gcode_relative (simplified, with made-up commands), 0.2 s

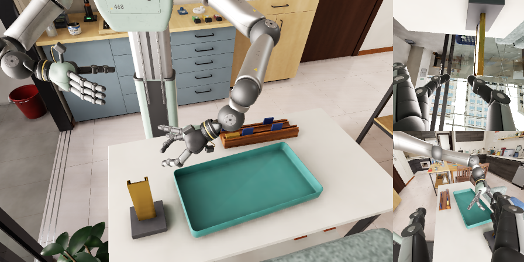R 486 -43 440, -5 96 -26, 100 6 2, 126, tips 0 -75 145, 23 74 147, 0 74 147, -23 74 147. L 629 135 264, 13 -83 -54, 98 18 -4, 33, tips 0 26 145, 23 -99 132, 0 -24 147, -23 -102 130. Camera 1131 227 843, -73 1 -69, 1 100 0

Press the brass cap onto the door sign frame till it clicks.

T1 G91 G1 X0.1 Y0.0 Z0.0
T2 G91 G1 X-35.0 Y30.8 Z-14.0 A4.5 B0.6 C0.3 S33.6
T2 M100 (index) 0.0 2.2 2.1
